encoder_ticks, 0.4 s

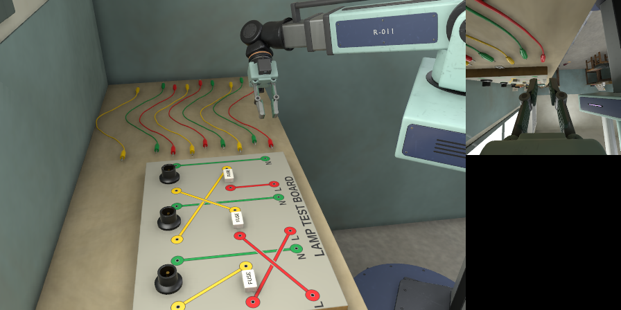R joints 10 77 35 50 39 -114 51, 474 57 45, -43 67 -60, -84 -54 0, 22. Torso joints 626. Base. Camera 119 967 528, 38 -76 -53, -90 -44 -2
2165,2925,35,50,2495,756,2625,22,626,0,0,2048

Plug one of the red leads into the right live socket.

2160,2894,31,46,2512,791,2628,22,626,0,0,2048
